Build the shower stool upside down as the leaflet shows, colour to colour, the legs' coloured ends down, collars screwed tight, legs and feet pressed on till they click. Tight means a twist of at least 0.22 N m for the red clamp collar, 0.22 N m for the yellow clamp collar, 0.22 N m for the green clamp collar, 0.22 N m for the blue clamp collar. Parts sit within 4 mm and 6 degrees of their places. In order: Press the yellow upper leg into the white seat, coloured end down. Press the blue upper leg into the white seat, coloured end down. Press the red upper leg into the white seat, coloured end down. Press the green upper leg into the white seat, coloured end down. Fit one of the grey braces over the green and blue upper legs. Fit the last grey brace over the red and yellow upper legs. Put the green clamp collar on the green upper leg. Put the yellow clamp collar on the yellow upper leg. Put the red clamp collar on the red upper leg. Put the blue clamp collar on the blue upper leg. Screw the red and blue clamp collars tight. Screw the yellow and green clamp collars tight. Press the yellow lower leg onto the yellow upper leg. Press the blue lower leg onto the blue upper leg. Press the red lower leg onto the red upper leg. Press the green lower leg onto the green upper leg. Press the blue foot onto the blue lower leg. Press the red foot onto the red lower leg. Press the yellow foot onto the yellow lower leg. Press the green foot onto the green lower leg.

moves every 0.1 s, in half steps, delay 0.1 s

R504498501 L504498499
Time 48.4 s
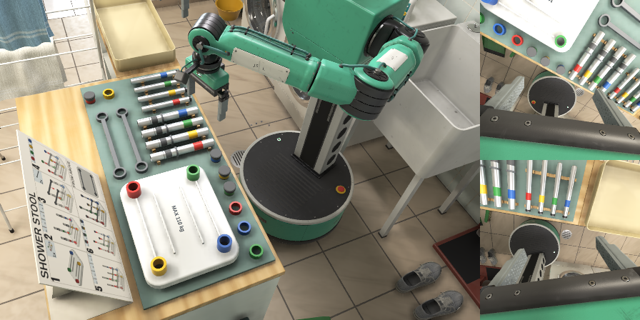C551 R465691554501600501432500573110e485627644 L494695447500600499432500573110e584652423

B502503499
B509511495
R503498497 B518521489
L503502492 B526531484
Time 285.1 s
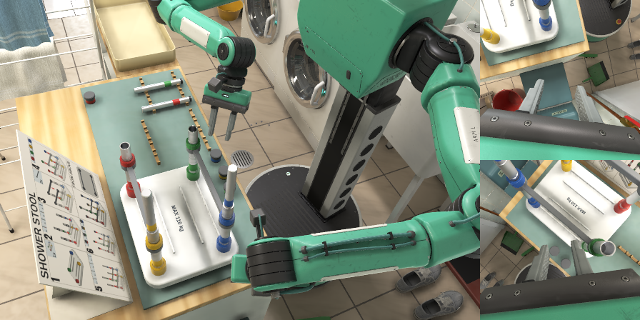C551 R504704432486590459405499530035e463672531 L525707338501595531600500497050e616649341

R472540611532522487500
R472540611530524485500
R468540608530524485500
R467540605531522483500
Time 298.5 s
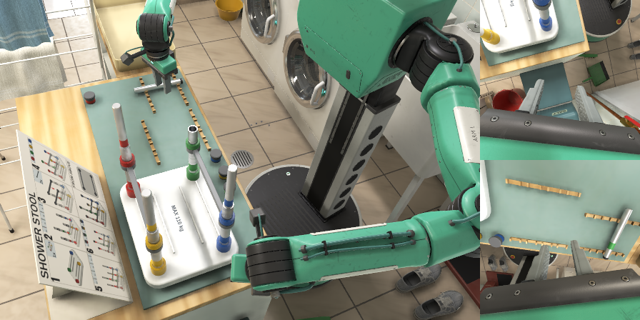C551 R462723495508599507432500573035e469665583 L525707338501595531600500497050e616649341

R499548611522516473500
R495548610520516473500
R490548606520516473500
R484552600520516473500
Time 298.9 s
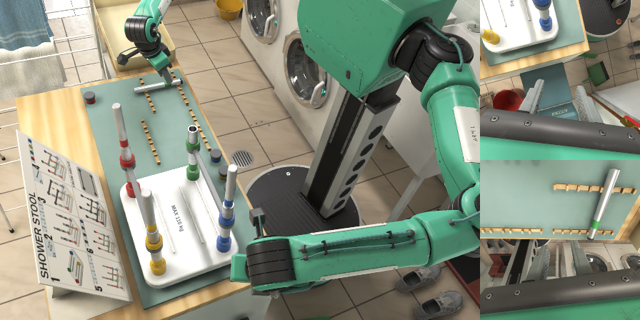C551 R461733518529594520441501581035e474665593 L525707338501595531600500497050e616649341

R480556590520516473500
R480552578518518472500
R482546561516516472500
R485534544516516472500
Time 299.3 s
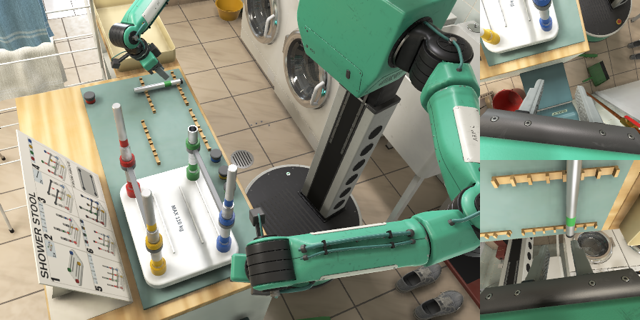C551 R456744535550583526452501588035e476667596 L525707338501595531600500497050e616649341

R491524528514516471500
R497512516509510480500
R500504506504504493500
R502498501
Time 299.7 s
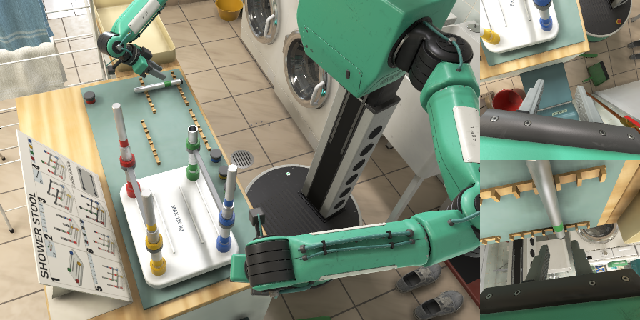C551 R454749541566570527460502592035e475672590 L525707338501595531600500497050e616649341

hold
hold
hold
hold
R503500499
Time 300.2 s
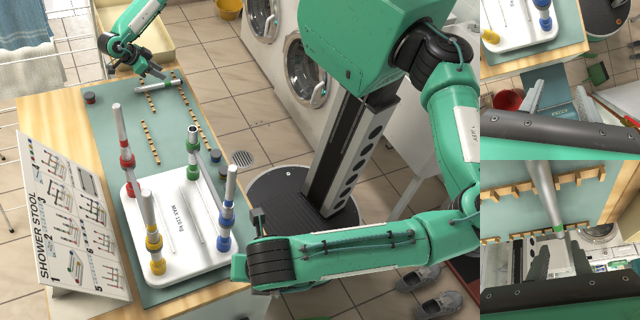C551 R454749541565571528460501592035e475672590 L525707338501595531600500497050e616649341

hold
R503498499
hold
hold
R502536501
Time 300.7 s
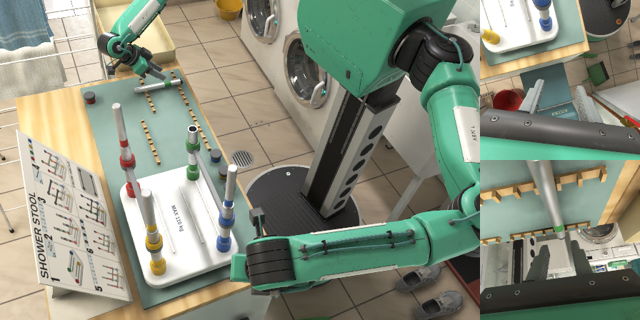C551 R454749540565571528460501592035e475672590 L525707338501595531600500497050e616649341

R502570501
R504572501
R502548501500500500500
R502522501
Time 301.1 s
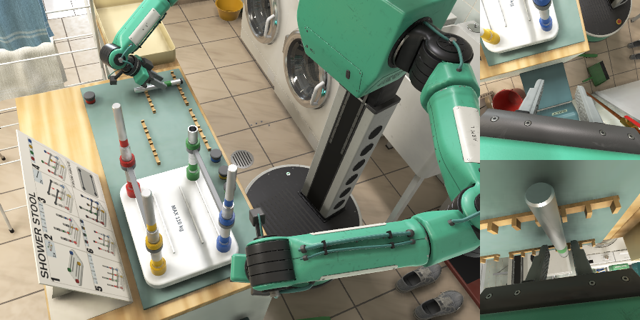C551 R454760540566570528460501592035e474677586 L525707338501595531600500497050e616649341

R504506501
hold
hold
hold
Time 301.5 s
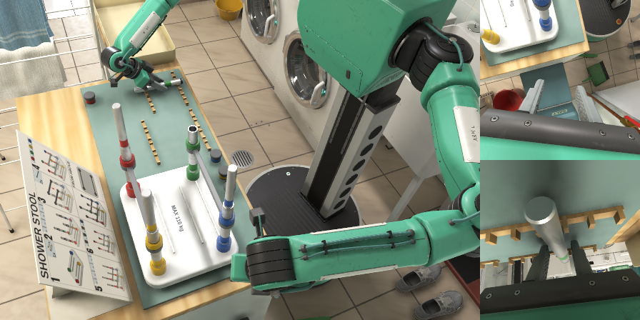C551 R454762540565570527460501592035e474679585 L525707338501595531600500497050e616649341

hold
R502498501500500500466
hold
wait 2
R501492496496496505500
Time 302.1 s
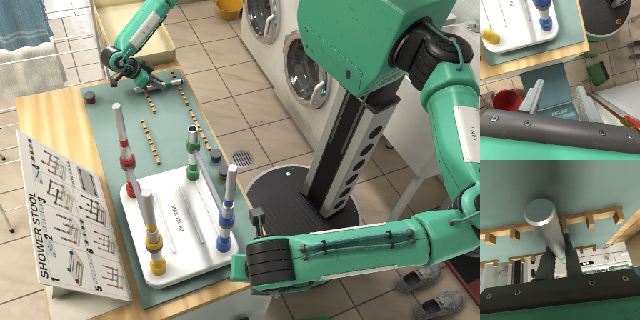C551 R454762540565570528460501592016e474679585 L525707338501595531600500497050e616649341

R501482492492488516500
R503466480487480525500e503464530
R508450471486478529500
R512434458484480528500
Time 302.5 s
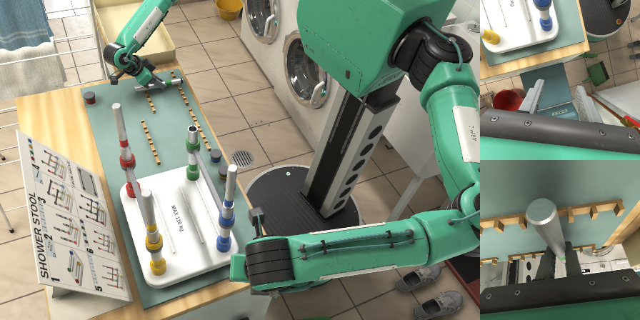C551 R454759538556578529453501588016e475675589 L525707338501595531600500497050e616649341

R516420446483480526500
R518414434482480523500
R522416427482480523500
R524420422482480523500
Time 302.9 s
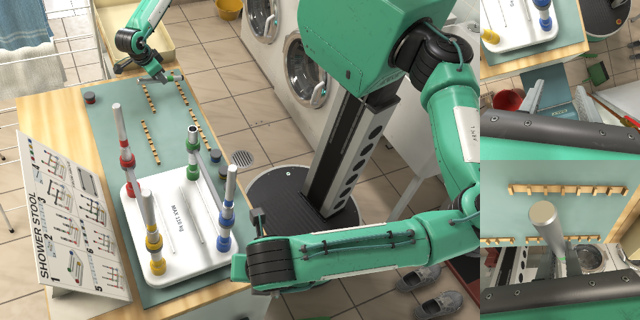C551 R457744528535590525440501580016e476667595 L525707338501595531600500497050e616649341

R527420420480480523500
R525420418478480522500
R528424417478480522500
R527424414478480520500
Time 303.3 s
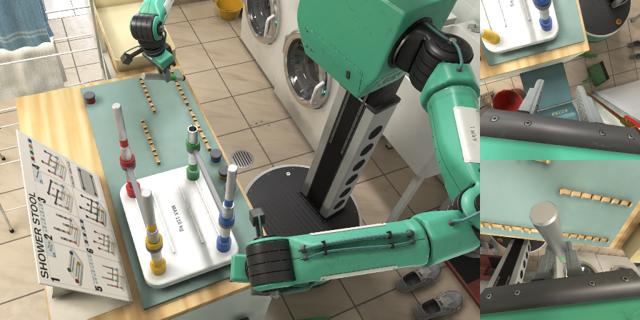C551 R462728512516597516429500570017e474664594 L525707338501595531600500497050e616649341

R527424414477480520500e477488461
R529426413475480519500
R531426413475480519500
R532426411473480516500
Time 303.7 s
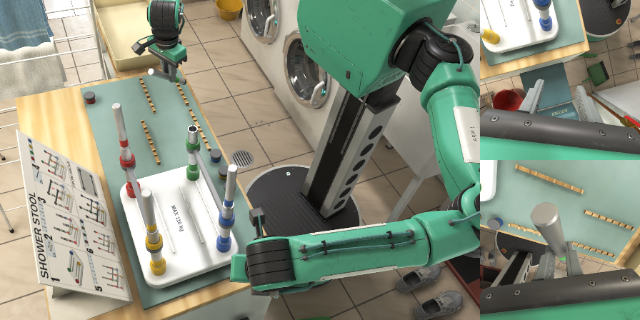C551 R467713494500600501419500559017e470661587 L525707338501595531600500497050e616649341

R530426409473480516500
R531430407473478516500
R533430408472478514500
R534432406470480513500
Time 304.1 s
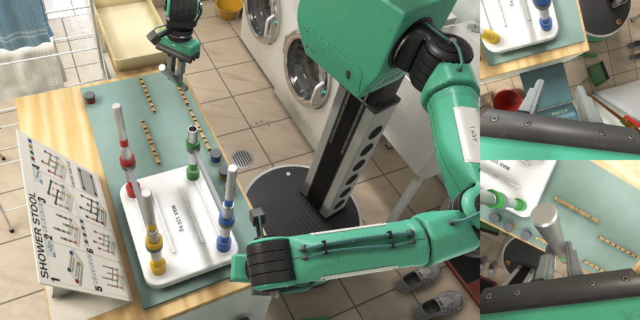C551 R473698475489598481412499547017e465660576 L525707338501595531600500497050e616649341

R534434404470480513500
R536448405471480511500
R535464408469480511500
R532484418470480509500
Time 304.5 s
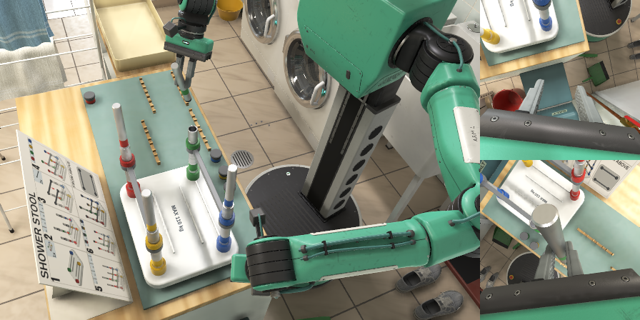C551 R480685454485591460406499533017e461660562 L525707338501595531600500497050e616649341

R527496433470478509500
R521506450468478506500
R515514467468480506500
R508514482475484504500
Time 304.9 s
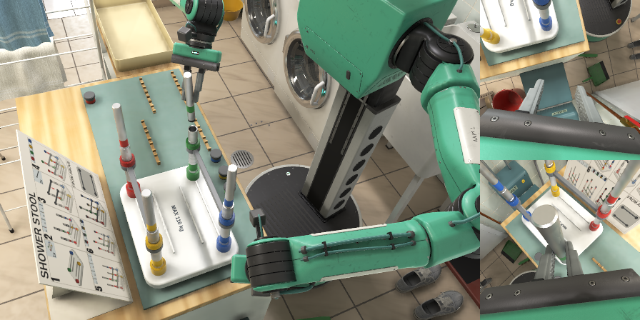C551 R486684439488579440402499518017e462665557 L525708338501595531600500497050e616649341

R504506495487492502500
hold
hold
hold
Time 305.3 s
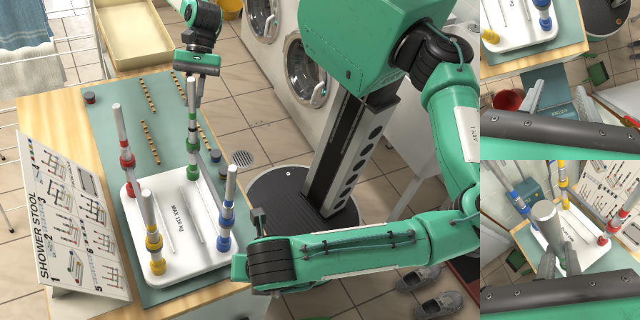C551 R487685436492571430401500511015e463670560 L525707338501595531600500497050e616649341

hold
hold
R501502504
R499496504
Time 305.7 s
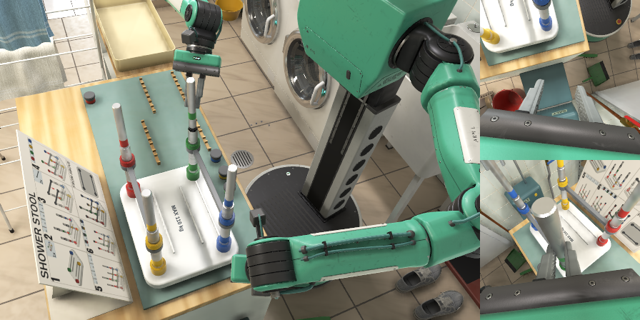C551 R487685436492571430401500511014e463670560 L525707338501595531600500497050e616649341

R502480501500500500500
R504474501494500498500
R503484505485500501500
R504498508482500503500
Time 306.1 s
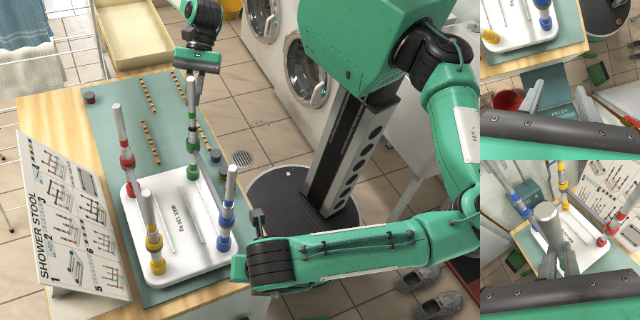C551 R487682436491570429401499512011e463669560 L525708338501595531600500497050e616649341

hold
R501500504
hold
hold
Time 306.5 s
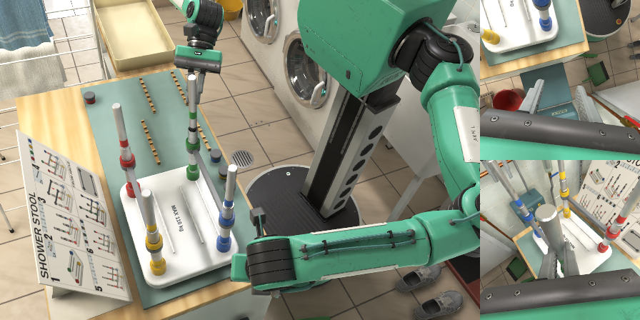C551 R487682437491564424401499512011e464671564 L525707338501595531600500497050e616649341

R503494503494500500500
R502490507487500500500
R502492507489500501500
hold
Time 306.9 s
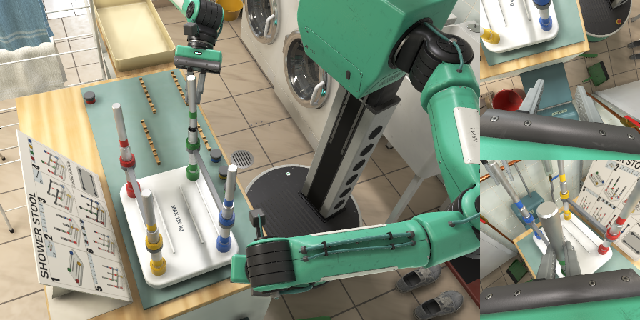C551 R487682437491561421401500512015e465672566 L525708338501595531600500497050e616649341

hold
hold
R502498501497500503500
R502498501494498504500
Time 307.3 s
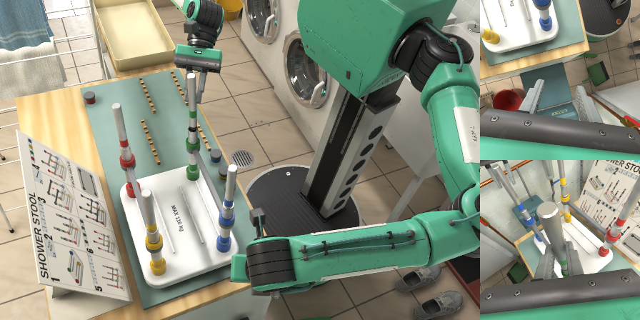C551 R487681437491560420401500512018e466673567 L525707338501595531600500497050e616649341

R502500501
R501504503497500501500
R502508501
R501512503
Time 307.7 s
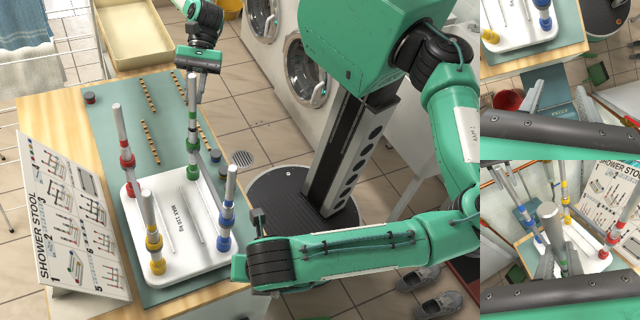C551 R487682437490557419401498511018e466674568 L525707338501595531600500497050e616649341

hold
hold
R502500501
hold
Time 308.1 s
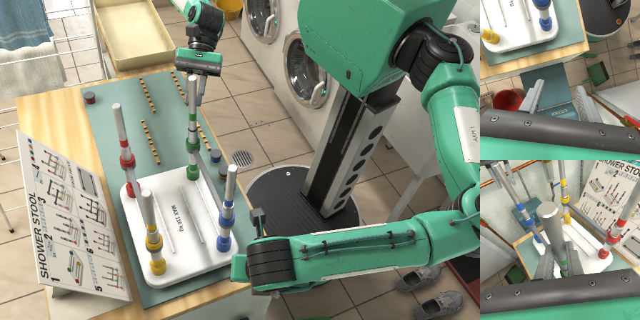C551 R487684437490557418401498511018e467675568 L525707338501595531600500497050e616649341

hold
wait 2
R503498503
hold
hold
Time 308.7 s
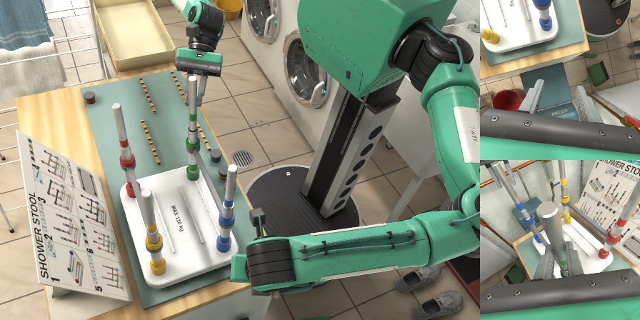C551 R488684437490557418401498511018e466675568 L525707338501595531600500497050e616649341

hold
R501514503
R501532503
R501540503
R501536503
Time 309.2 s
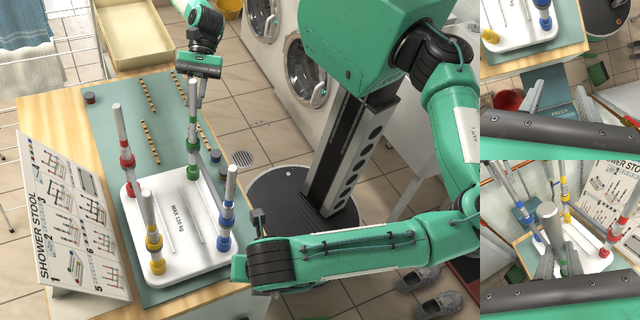C551 R488687437490557418401498511018e467676569 L525707338501595531600500497050e616649341

R501532503
R501528503
R503526503
R501532503
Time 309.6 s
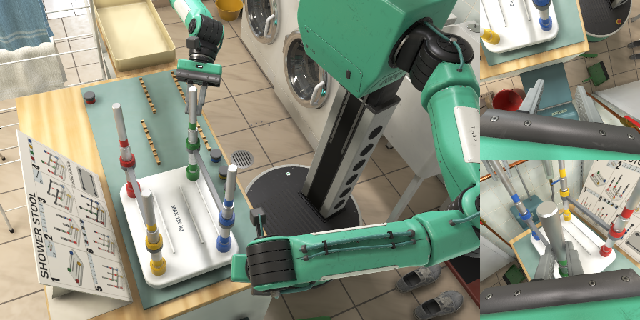C551 R488692437490556418401498511018e469679571 L525707338501595531600500497050e616649341

R499532502
R499530502
R499514502
R502498501
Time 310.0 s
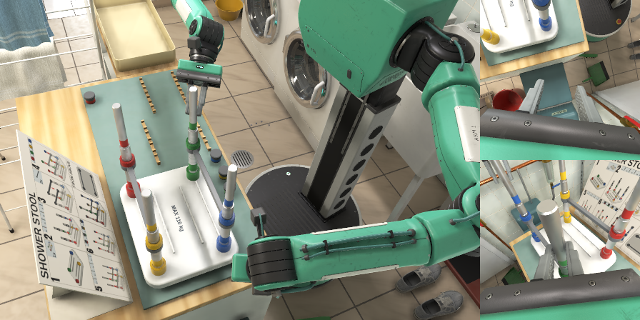C551 R488692437489553416401498511018e470680571 L526707338501595531600500497050e616649341

R502494501
hold
hold
hold
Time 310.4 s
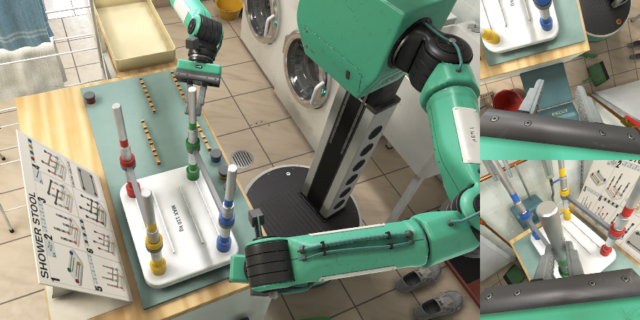C551 R487692437490556418401499511018e469679570 L525708338501595531600500497050e616649341

R503498503500500500500
hold
hold
hold
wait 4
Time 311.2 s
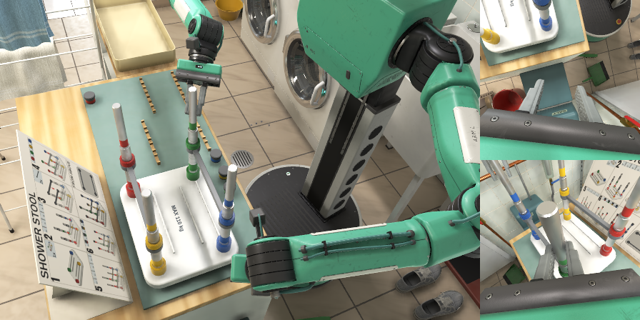C551 R488692437490557418401499511018e469679570 L525707338501595531600500497050e616649341

R501498503500500500536 L501498503500500500504
hold
hold
hold
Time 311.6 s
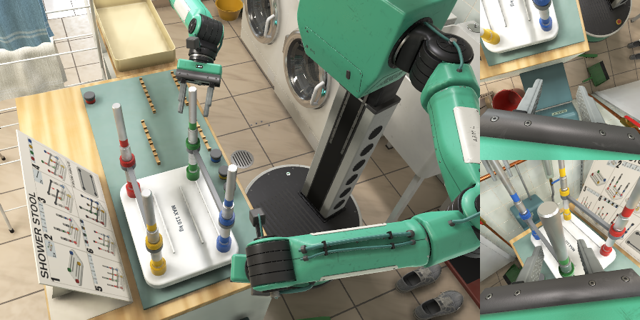C551 R488692437490556418401499511054e469679570 L525707338501595531600500497054e616649341

hold
R506496508 L506494508500498500500
R511490518502500501500 L512488521502494501500
R507492536504508501500 L517486537504490501500
R497498552506520500500 L520488555504490499500
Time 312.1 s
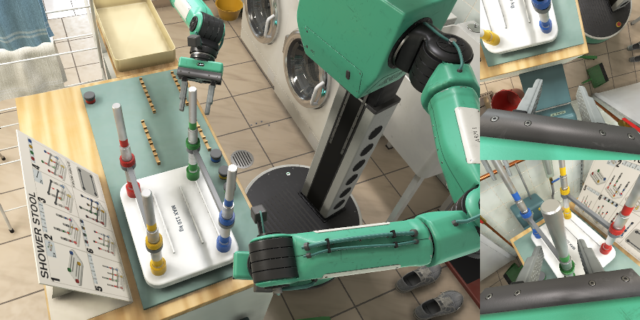C551 R489691439490557419401498512054e469678571 L526706340500595532600500500054e618649341

R487510570507530498500 L522492575504490499500
R475516582509534497500 L520494593504490499500
R460528590509534497500 L516504604504490501500e522500499
R442538590509534497500 L511514611504490501500
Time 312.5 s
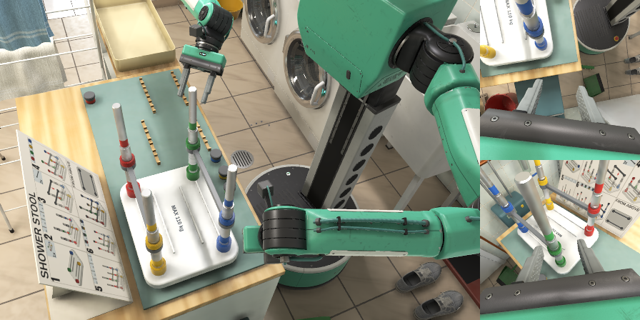C551 R485694454474562426405498532054e472677580 L530705356498594535600500507054e624649340

R430548589508534496500 L504524613504490499500
R423550584508534496500 L498528613504490499500
R420552581508534494500 L494530612504490501500
R417550578508534494500 L492532611504490501500
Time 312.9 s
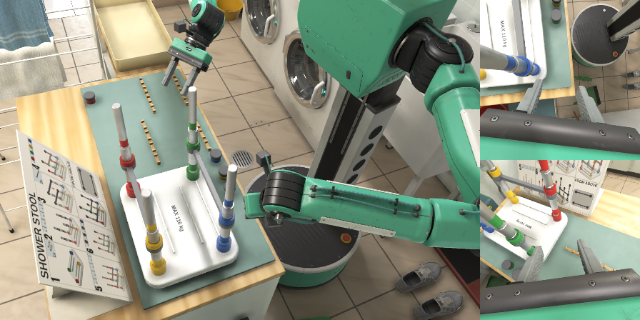C551 R470704471459567438416499554054e478673596 L530710380494593537599500515054e625651340

R416548575508534494500 L489534610506490502500e463520504
R415550573508534494500 L487536609506490500500e451522507
R413550570506534494500 L485536607504490501500e444520509
R412550568506534494500 L483538608504490501500
